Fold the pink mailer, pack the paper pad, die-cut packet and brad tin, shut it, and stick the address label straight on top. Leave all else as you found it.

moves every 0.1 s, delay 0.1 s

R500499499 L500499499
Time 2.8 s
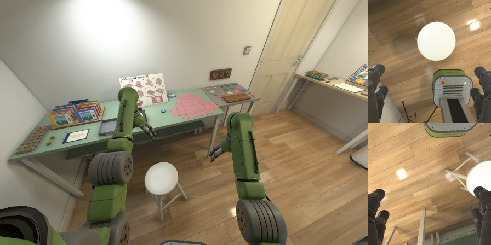C541 R554641342500600500400500507126t518426647i518574647m482574647r482426647e551606270 L437630373500600500600500493126t518574647i518426647m482426647r482574647e445587298

hold
L502500499500501499500
L505502500501503498500
L508503501501505497500
L511504503502507495500
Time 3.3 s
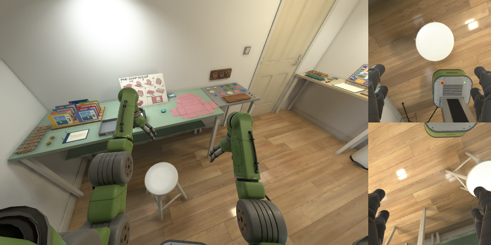C541 R554641342500600500400500507126t518426647i518574647m482574647r482426647e551605270 L439631373502600501599498490126t518574647i518426647m482426647r482574647e445587299

L514505504503509494500
L516506504503511493500
L519507505503512491500e500504502
L522507507505514490500e500503502
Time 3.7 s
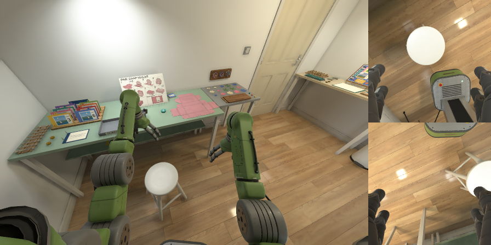C541 R553641342500600500400500507126t518426647i518574647m482574647r482426647e551605270 L445633376511599503596490476126t518574647i518426647m482426647r482574647e445590299

L525507507506516489500e500505501
L527507507508517488500e500507501
L529506508509518487500
L530505509511519486500
